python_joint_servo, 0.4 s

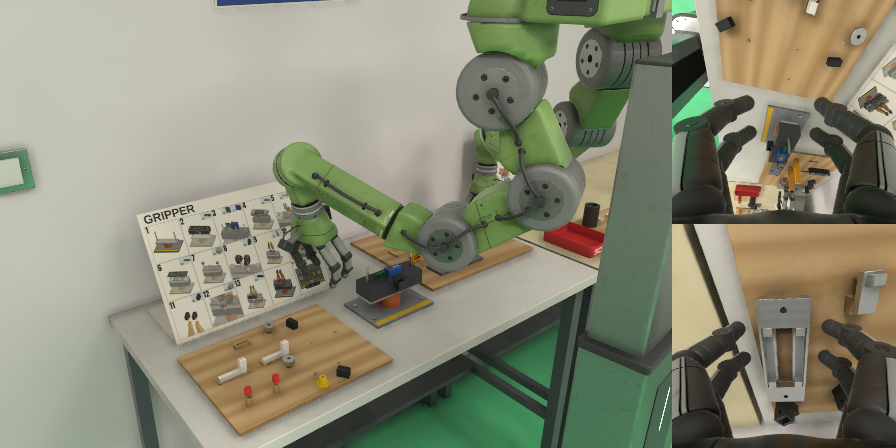R joints 33 29 9 52 145 110 35, 514 -482 54, 0 0 -100, 23 97 0, 76, tips 18 -46 146, 18 46 146, -18 46 146, -18 -46 146. L joints 19 -28 70 71 131 154 -72, 424 248 189, 3 -26 -97, 100 9 0, 59, tips 18 38 147, 18 -38 146, -18 -38 147, -18 37 146. Torso joints 814. Base. Camera -383 977 762, 67 -63 -40, -69 -72 -2
right.servo_j([0.581, 0.506, 0.153, 0.915, 2.523, 1.917, 0.607])
right.gripper.move(0.076)
right.move_thumb(0.018, -0.046, 0.146)
right.move_index(0.018, 0.046, 0.146)
right.move_middle(-0.018, 0.046, 0.146)
right.move_ring(-0.018, -0.046, 0.146)
left.servo_j([0.333, -0.492, 1.215, 1.238, 2.292, 2.680, -1.264])
left.gripper.move(0.059)
left.move_thumb(0.018, 0.038, 0.147)
left.move_index(0.018, -0.038, 0.146)
left.move_middle(-0.018, -0.038, 0.147)
left.move_ring(-0.018, 0.037, 0.146)
torso.move(0.814)
base.move(0.000, 0.000, 0.000)

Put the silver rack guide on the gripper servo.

right.servo_j([0.580, 0.541, 0.104, 0.865, 2.566, 1.829, 0.652])
right.gripper.move(0.052)
right.move_thumb(0.018, -0.033, 0.146)
right.move_index(0.018, 0.033, 0.146)
right.move_middle(-0.018, 0.033, 0.146)
right.move_ring(-0.018, -0.032, 0.146)
